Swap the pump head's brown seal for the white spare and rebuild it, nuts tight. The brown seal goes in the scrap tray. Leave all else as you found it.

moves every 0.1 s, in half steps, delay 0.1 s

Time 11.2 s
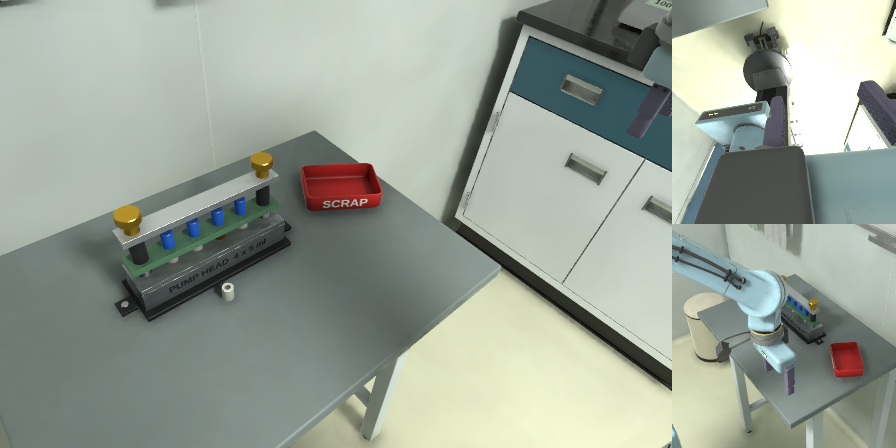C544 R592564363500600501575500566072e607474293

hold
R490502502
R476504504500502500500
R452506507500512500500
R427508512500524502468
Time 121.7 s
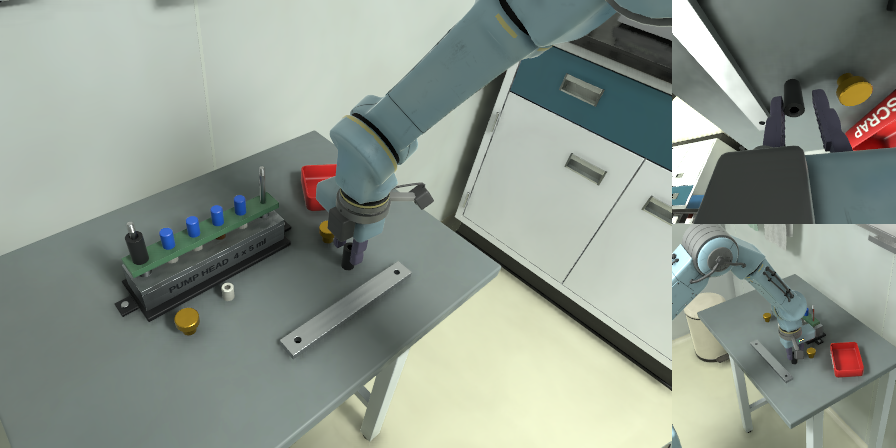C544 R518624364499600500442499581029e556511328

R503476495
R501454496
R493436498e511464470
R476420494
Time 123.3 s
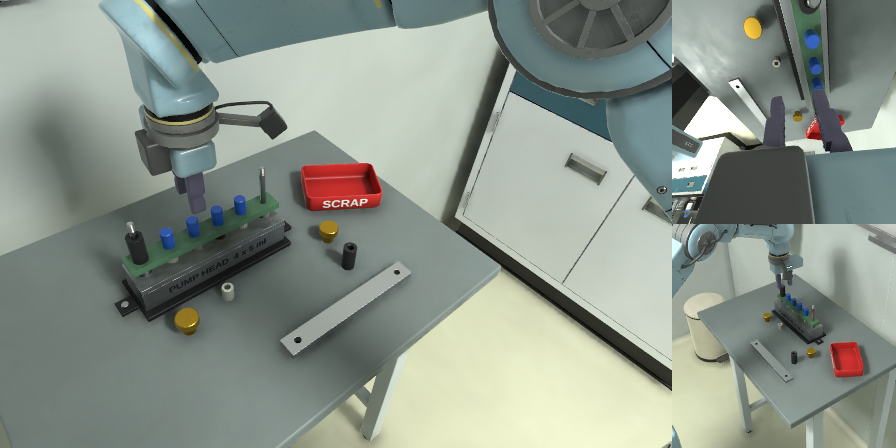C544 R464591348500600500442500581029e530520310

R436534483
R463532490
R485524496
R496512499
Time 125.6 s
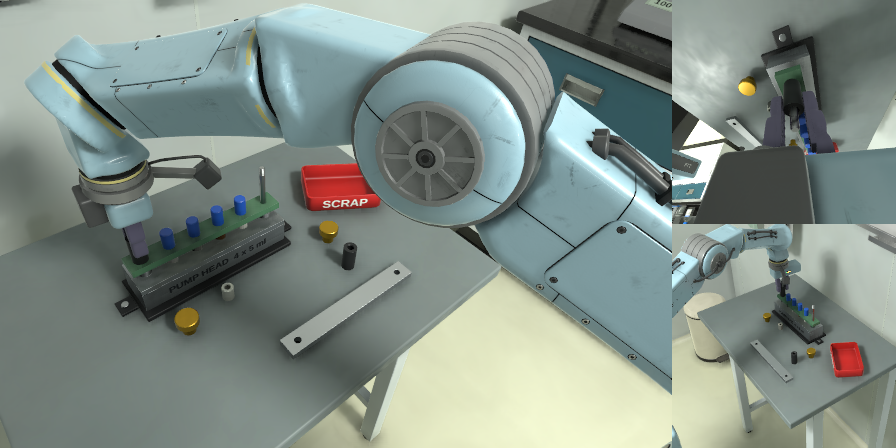C544 R452606346499600500442500581019e522535310

hold
hold
hold
R500488500
R500472502
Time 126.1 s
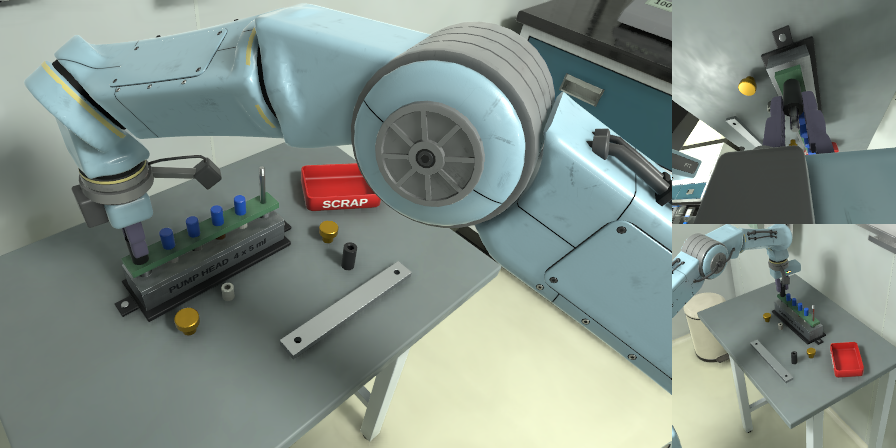C544 R452605346499600500442500581018e522534310

R500458500
R500452500
R500450500
R500450500
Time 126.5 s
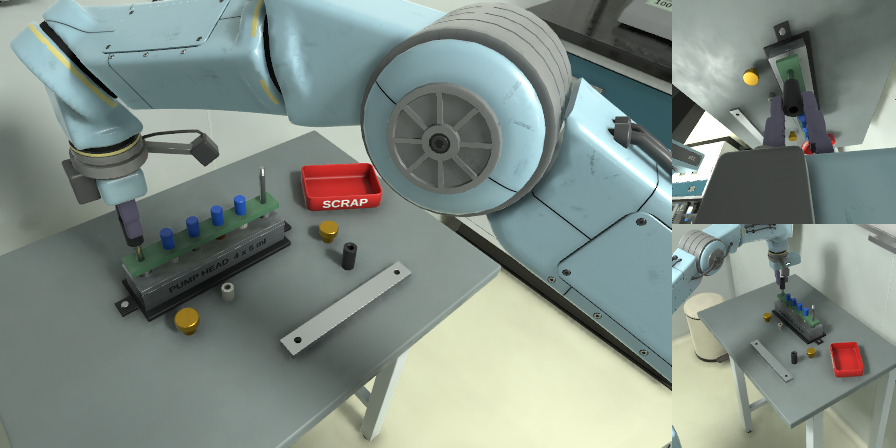C544 R452595346499600500442500581018e523531309

R500450500
R503456497
R520484491
R541516484
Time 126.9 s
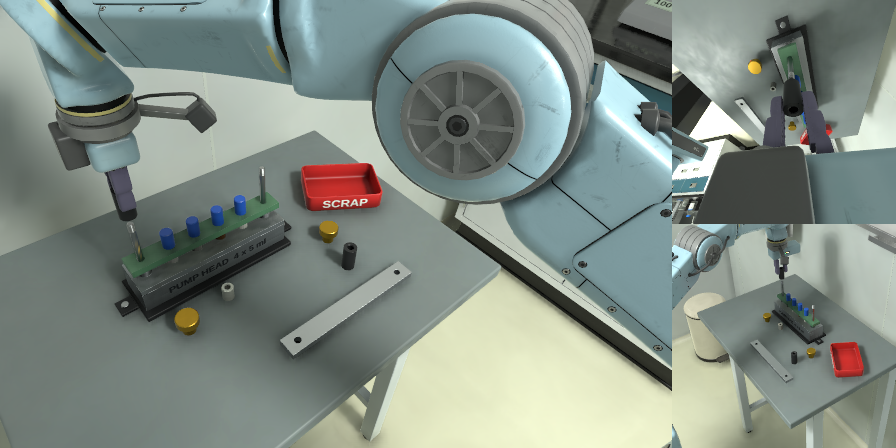C544 R453587345499600500442500581018e525526307

R557540480500502500500
R565556478
R568566475500504500500
R568570475
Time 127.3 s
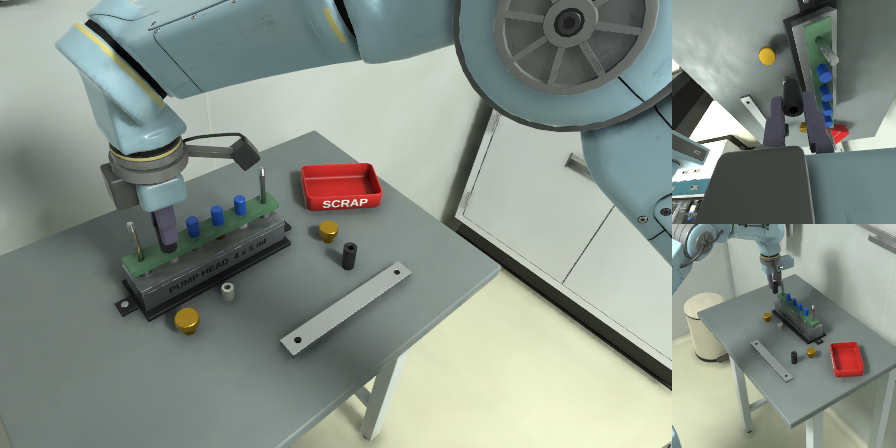C544 R465597341499600500443499582018e531516307

R568574475500504500500
R564576476500504500500
R555568481
R541560484
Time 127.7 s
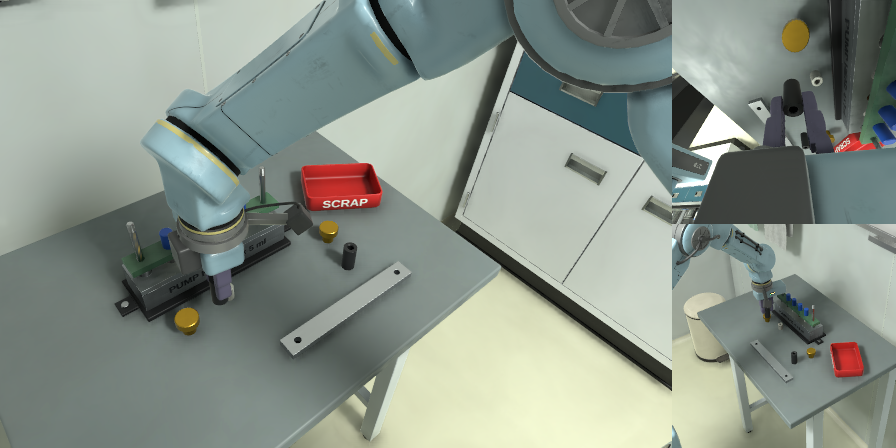C544 R480615335499600500445499584018e536511308

R526544490
R513530495500502500500
R504514499
hold
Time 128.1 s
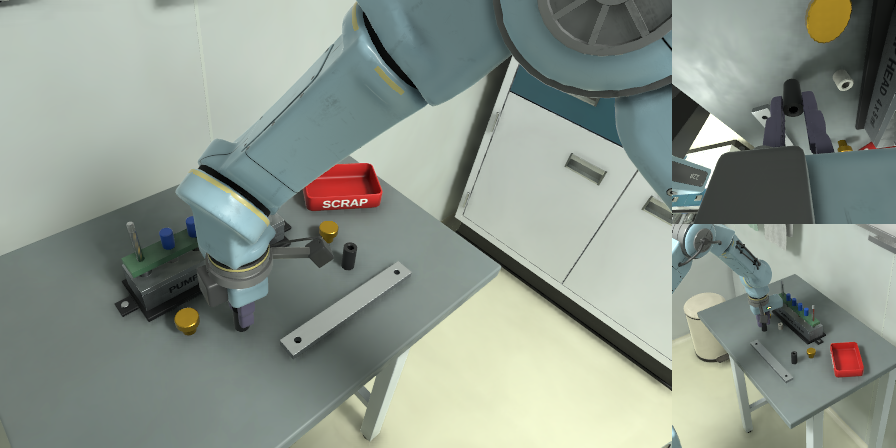C544 R484622333499600500446499584018e535512309

R500500500
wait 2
R500504500
R500508500
R500512500
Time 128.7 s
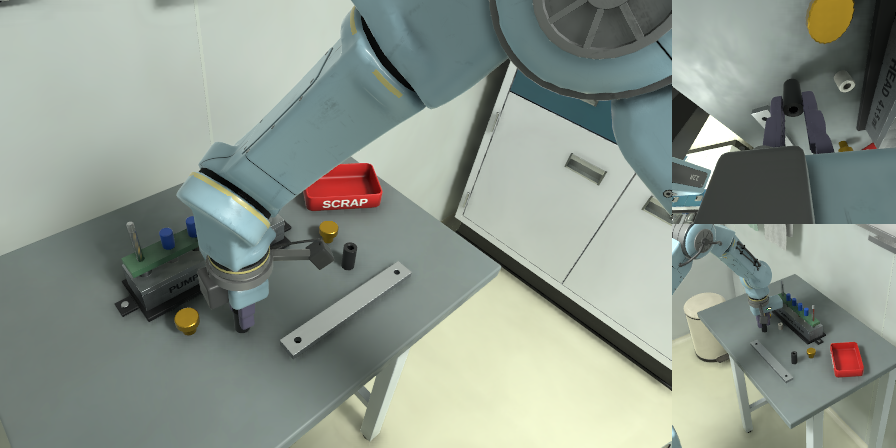C544 R484622333499600500446499584018e535513309

R500512500500500500510
hold
R500502500
hold
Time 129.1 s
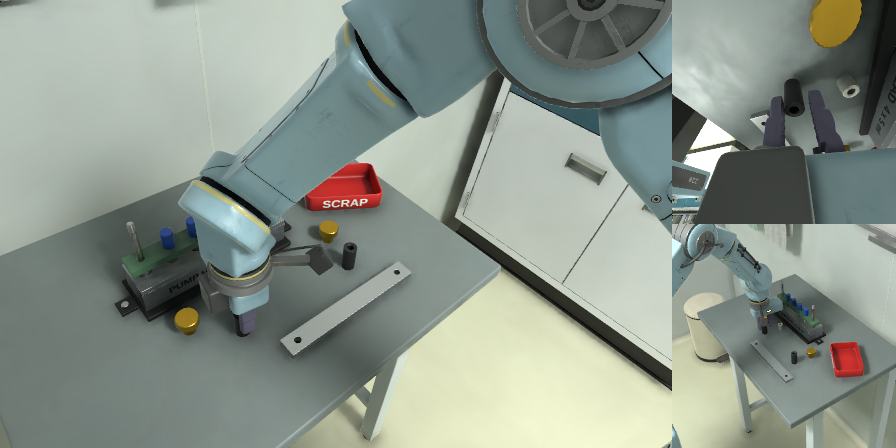C544 R484624333499600500446499584029e534514309

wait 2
R501492498
R503482495
R501466498
R499452502500498500510
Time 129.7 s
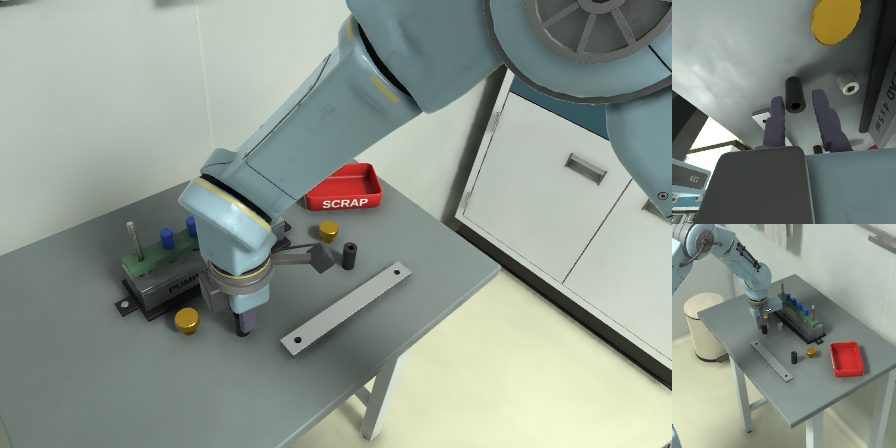C544 R484623333499600500446499584029e535513309

R492440516500496498500
R481432533500494500500
R471438552500490500500
R465450566500488500500
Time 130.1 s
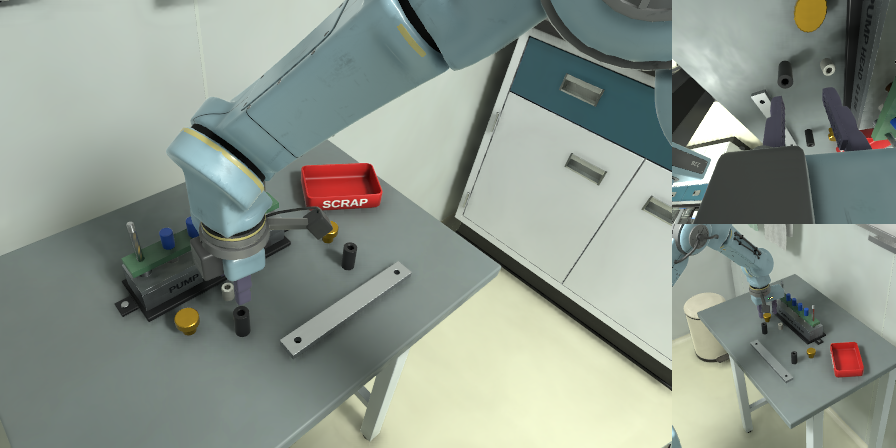C544 R481608338499600500443499582039e540508309

R458466574500488500500
R459478576500488500500
R465494566500490500500
R473506550500494500500
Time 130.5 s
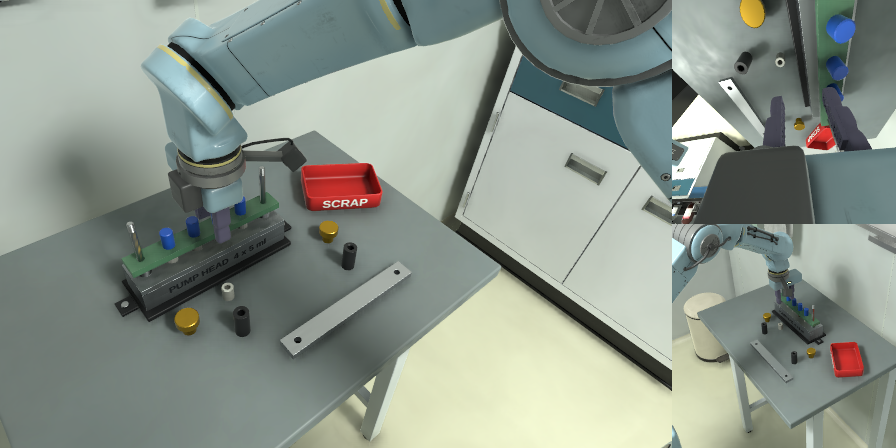C544 R473601354499600500436499576039e537518316

R485514530
R493514514
R497510505
hold
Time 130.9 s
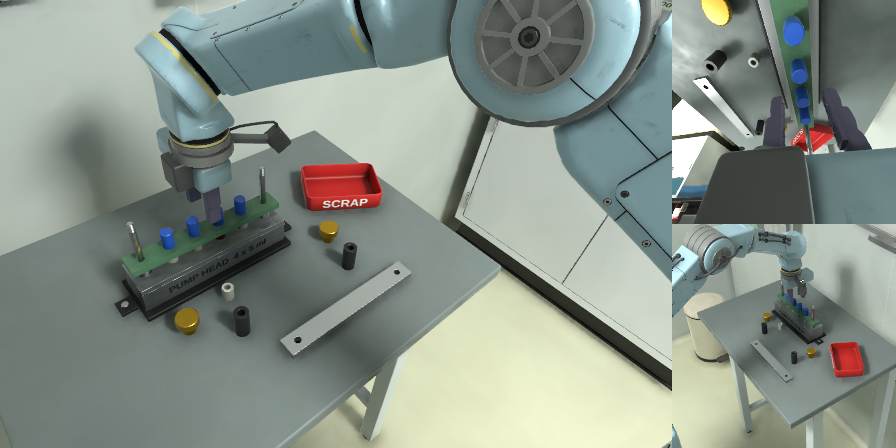C544 R470604359499600500434499575039e534523319

hold
hold
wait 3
R500510500
R500522500
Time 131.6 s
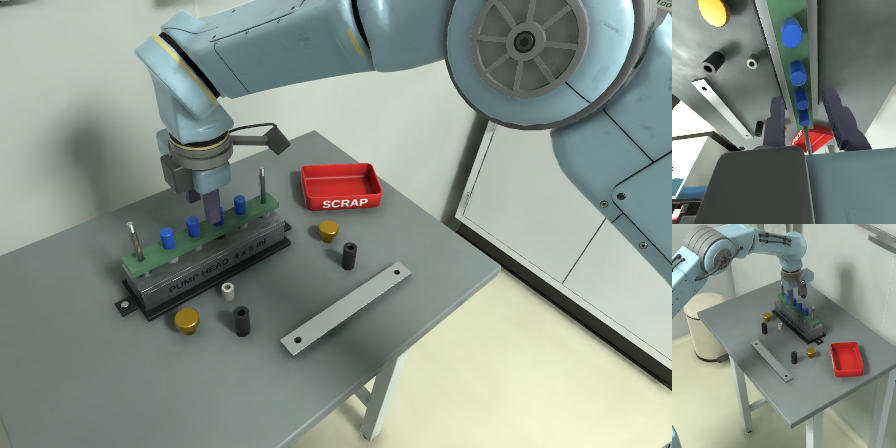C544 R470605360499600500434499575039e534524319

R500530500
R500532500
R500536500
R500536500
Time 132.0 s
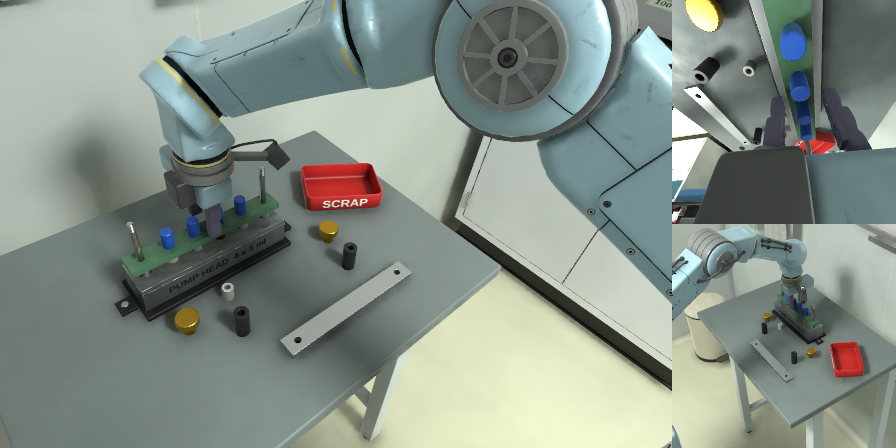C544 R470612360499600500434499575039e533527320

R499526502
R497514505
hold
R498502500
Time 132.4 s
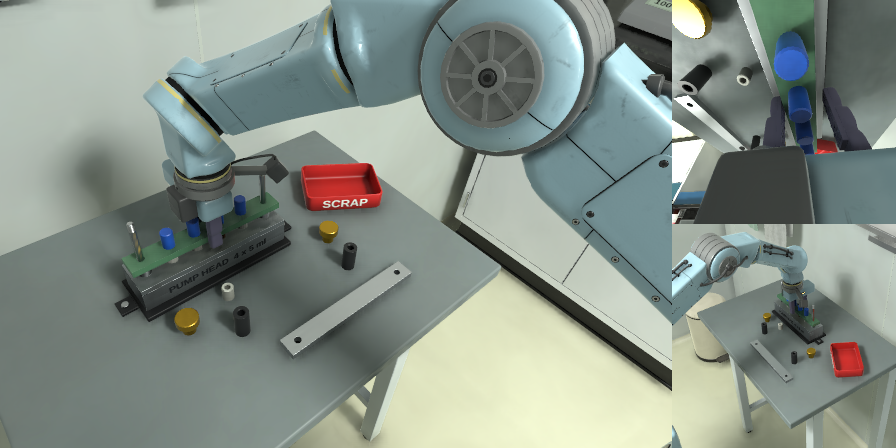C544 R470616360499600500434499575039e532530321

R498498500500500500461
hold
R500500500
hold
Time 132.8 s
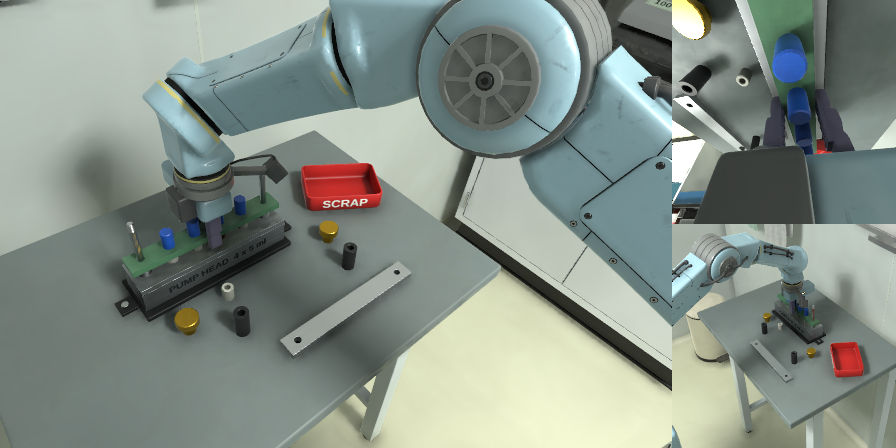C544 R470616360499600500434500575030e532530321

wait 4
R500498500
R500496500
R500492500
R500490500
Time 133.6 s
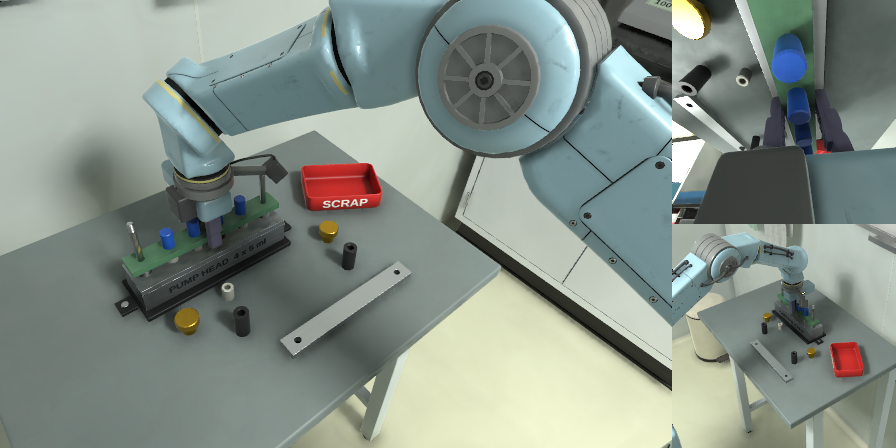C544 R470616360500600500434500575029e532530321

R500486500
R500482500
R500476500
R500472500
R500468500
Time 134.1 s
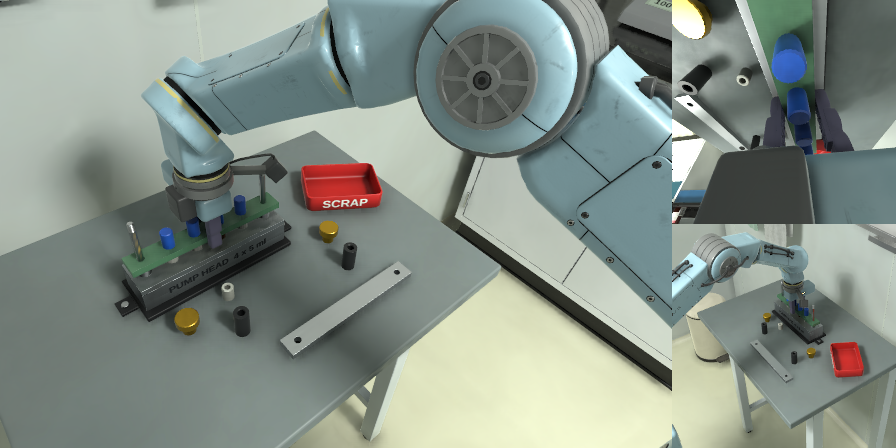C544 R470616360500600499434501575029e532530321

R500466500
R500466500
R500466500
R500450500503500503500
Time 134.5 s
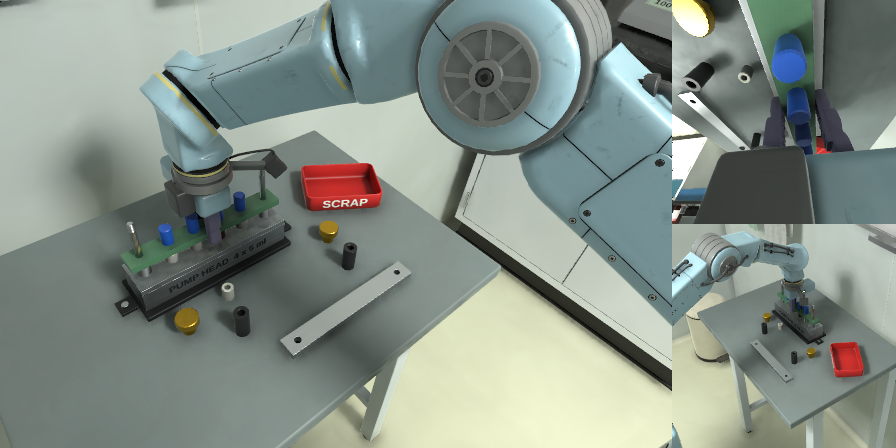C544 R470613360500600499434501575029e533529320

R500450500
R500458500
R500466500
R500468500
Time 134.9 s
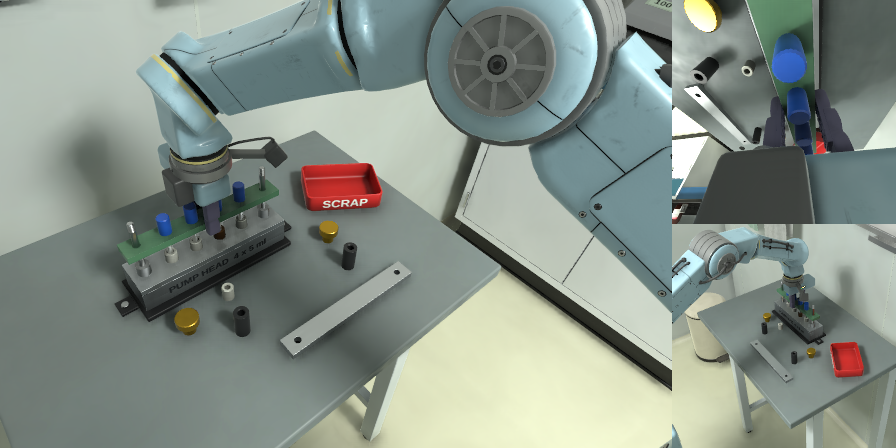C544 R470609360500600499434501575029e533527320

R500468500
R500468500
R500466500
R500468500
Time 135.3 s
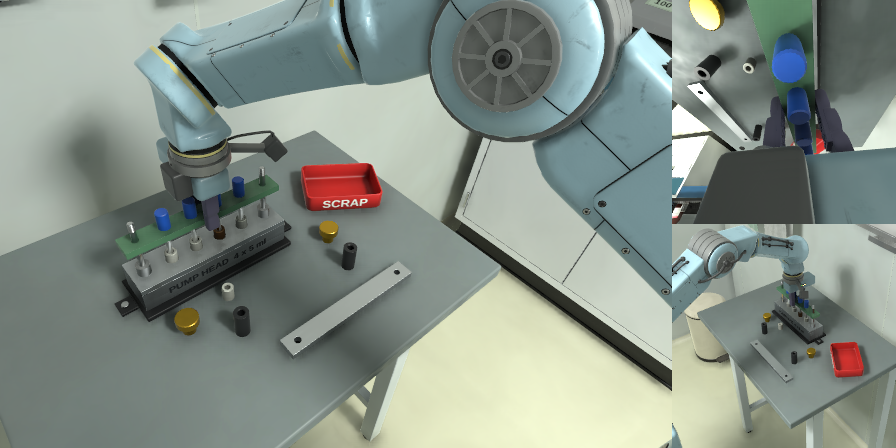C544 R470606360500600499434501575029e534525319

R502484500502500501500
R502500500
R502500500
R502500500
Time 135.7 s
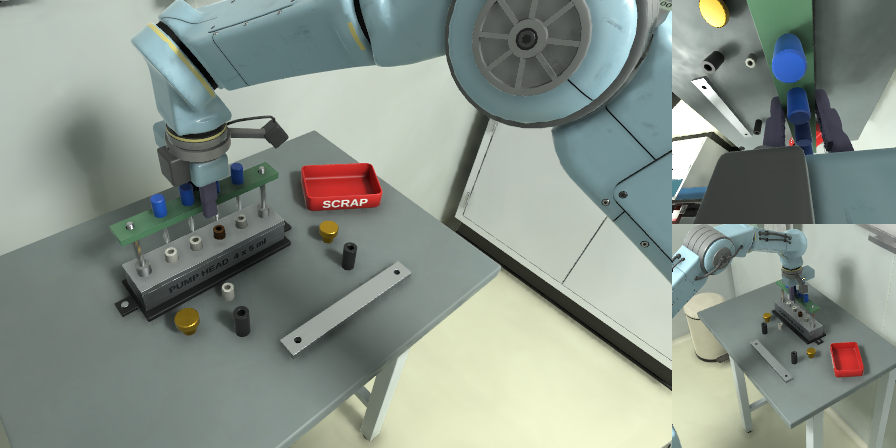C544 R470602360498600501434498575029e535523318

R502502500
hold
hold
hold
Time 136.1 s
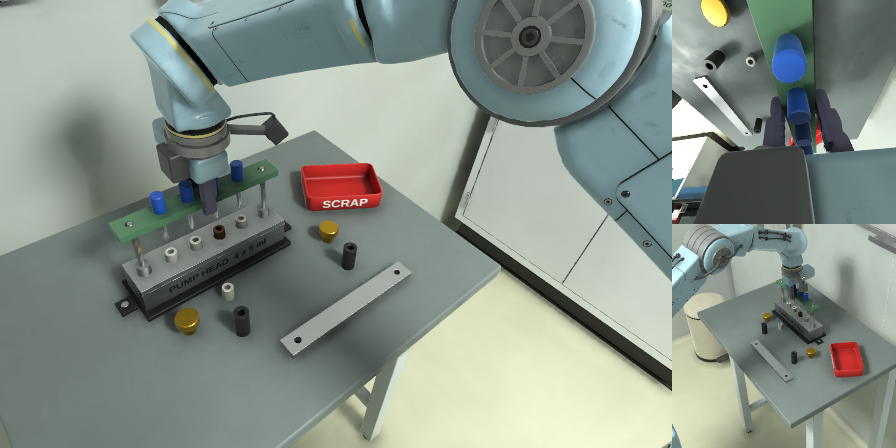C544 R470601360498600501434498575029e535523318

R502492500
R502478500
R502464500
R504458499
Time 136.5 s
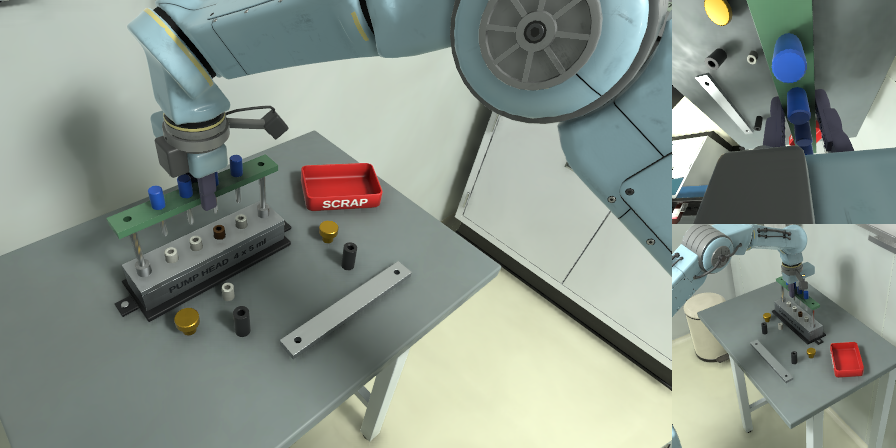C544 R470597360498600501434498575029e536521318

R513464495
R525496492
R546524485
R564540476e531456492
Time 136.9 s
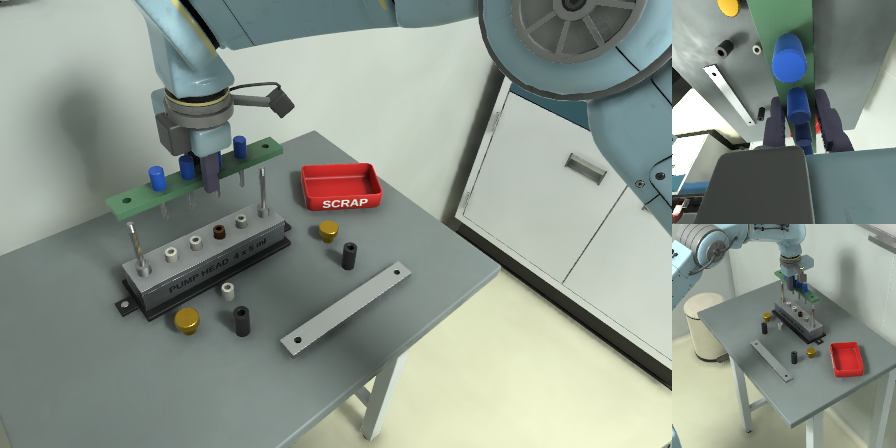C544 R473593359499600501434499575029e540515317

R577546471e533454492
R581556470
R579560471
R573562472
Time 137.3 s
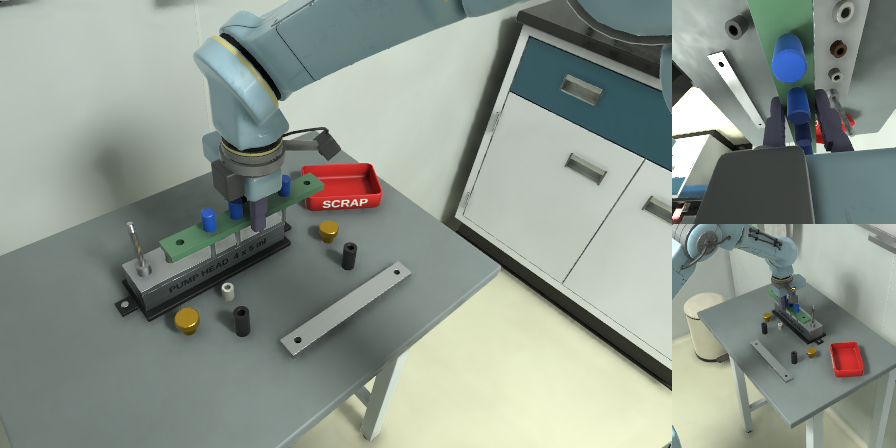C544 R490605353499600501434499575029e547506316

R558556478
R543548483
R528536489
R514524497
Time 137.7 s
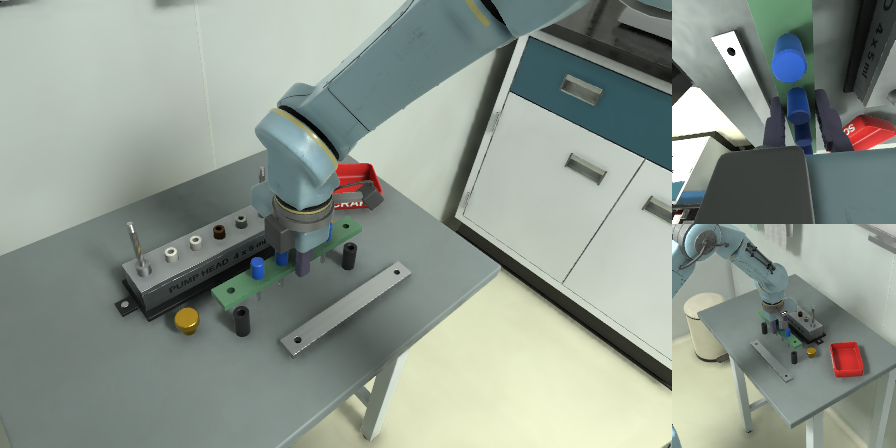C544 R501617348499600501434499575029e548506317

R504512499
hold
hold
R500496500
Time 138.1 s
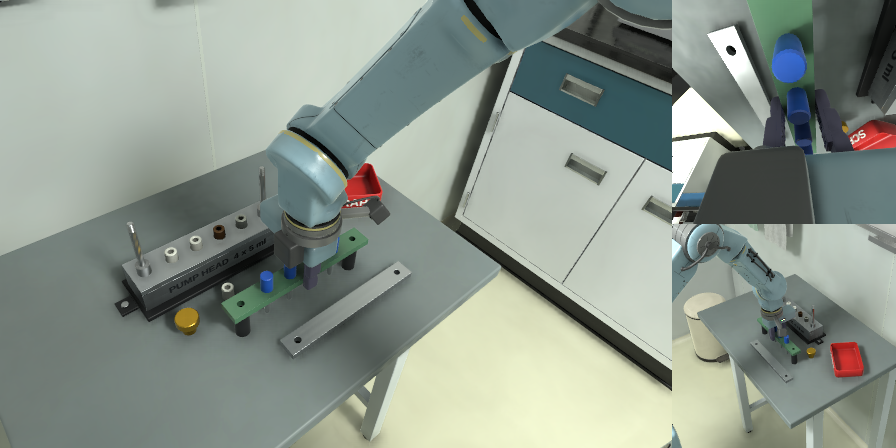C544 R502619347499600501434499575029e548507318

hold
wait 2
R500504500
R500508500
R500510500
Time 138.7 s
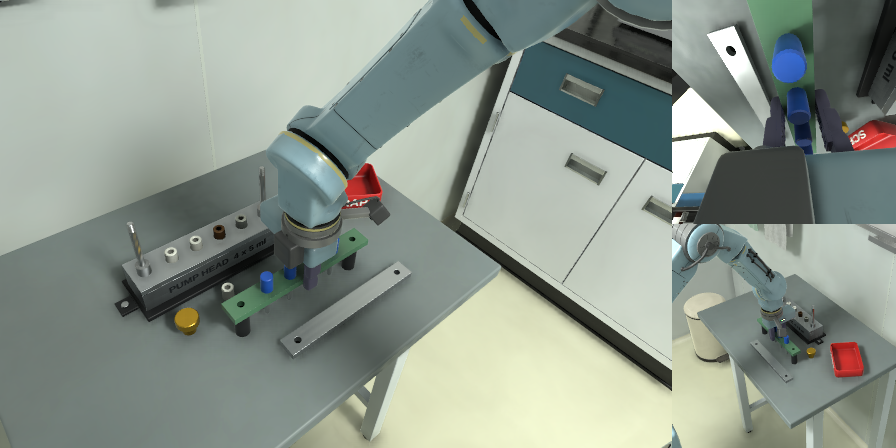C544 R502620347499600501434499575029e548507318

R500510500500500500510
hold
hold
hold
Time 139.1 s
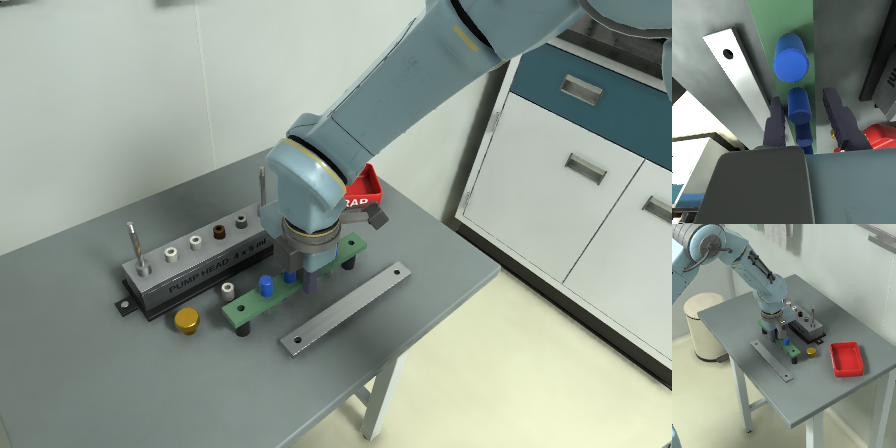C544 R502622347499600501434499575039e547509318

hold
hold
R502492500
R503482497
R503466497
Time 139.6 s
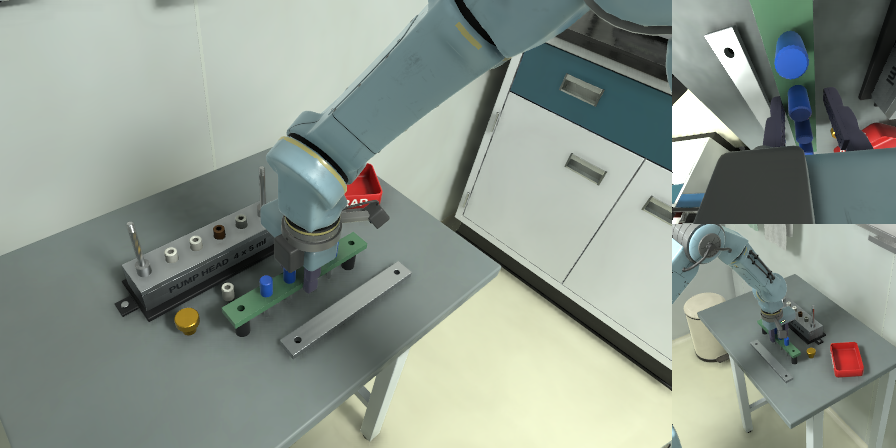C544 R502620347499600501434499575039e548507318

R501452498
R498446500
R491446504500500500485
R469454516500502498500
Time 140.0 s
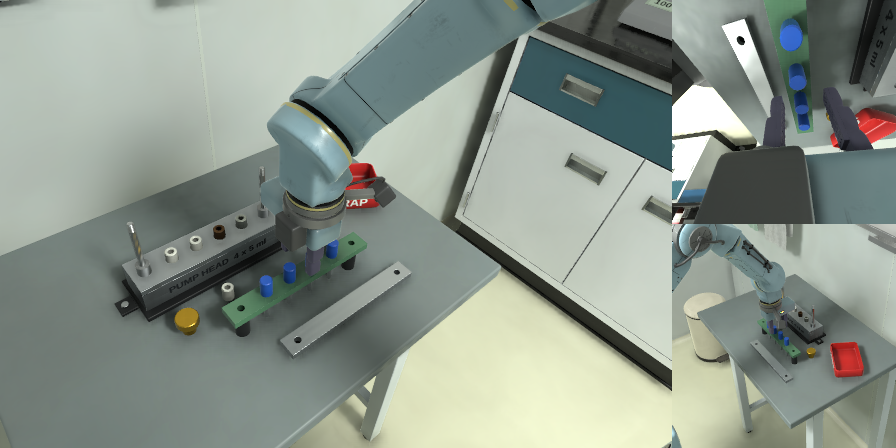C544 R502609347499600501434499575039e551502315

R447464527498504499500
R428480536498506500500
R418492544500508500500
R416506545500510500500
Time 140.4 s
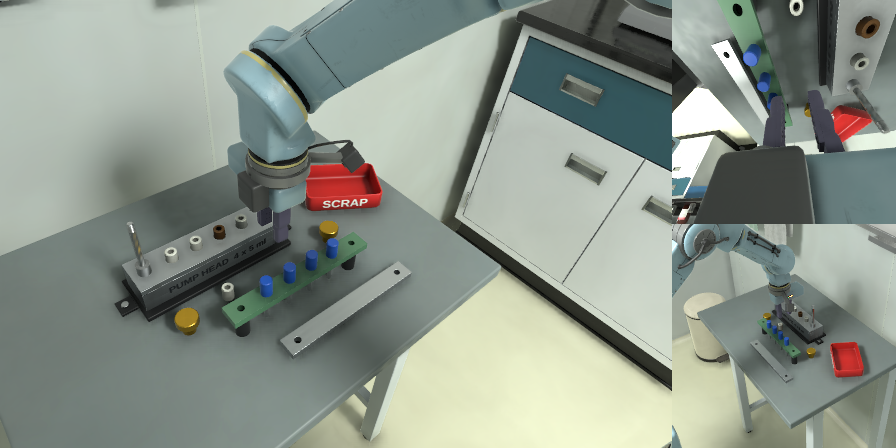C544 R488603355499600500438500578024e545509317

R417518541500510500500
R434528534
R454534523
R477530514500502502500
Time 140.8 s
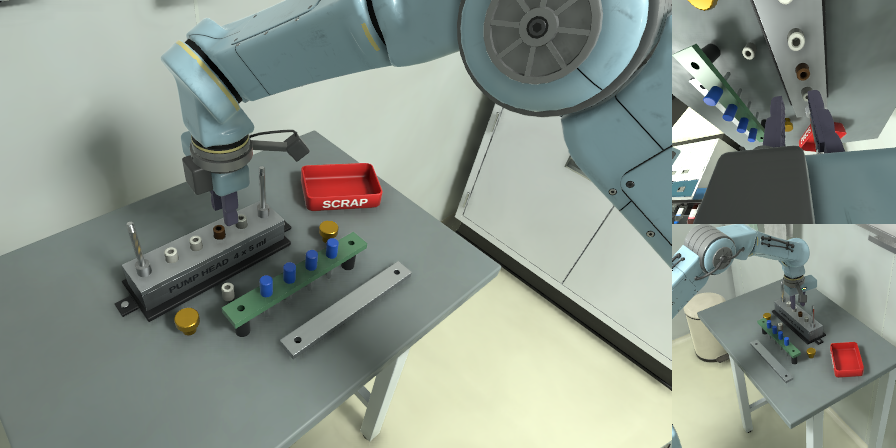C544 R474609363500600500441500581024e535525321

R491520504
R496510501
hold
hold
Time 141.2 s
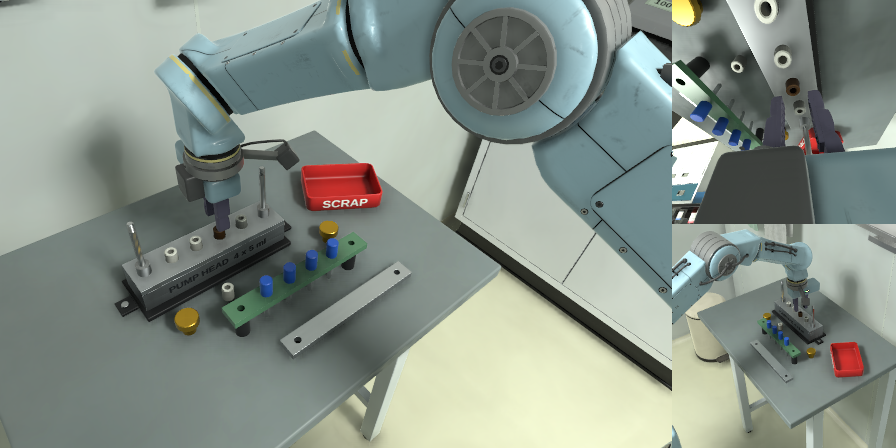C544 R472611364499600500442500581024e534528321

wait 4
R500508500
R500518500
R500526500
R500526500
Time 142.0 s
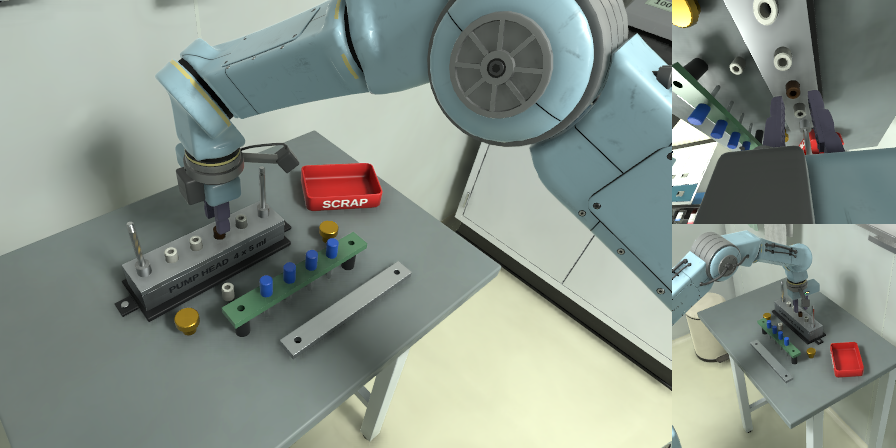C544 R472614364499600500442500581024e533529322

R499520502
R497510505
R497504505
hold
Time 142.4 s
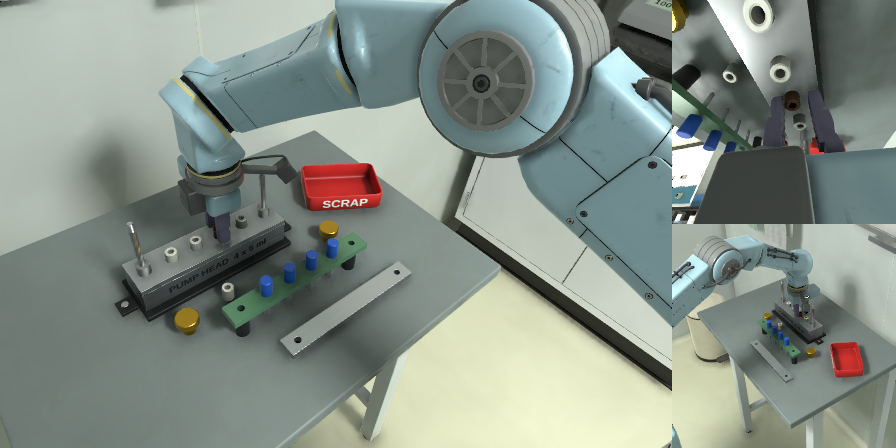C544 R472617364499600500442500581024e533531323

hold
R500502500502500500476
hold
R498500500
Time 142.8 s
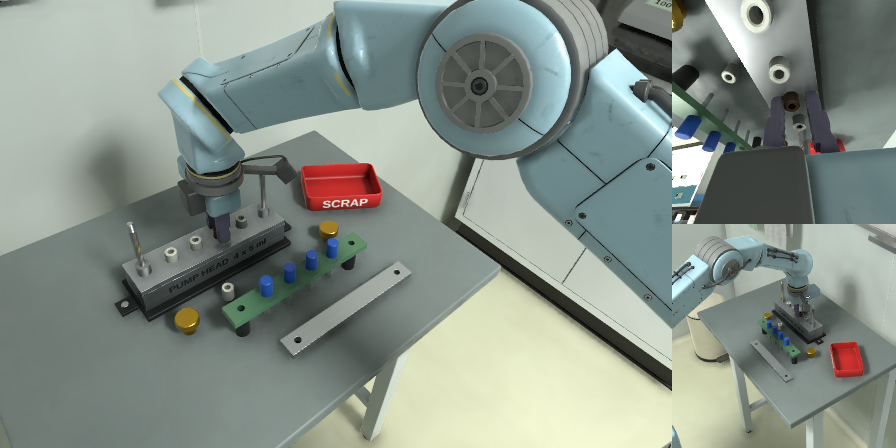C544 R472618364499600500442499581015e533531322

hold
hold
hold
hold
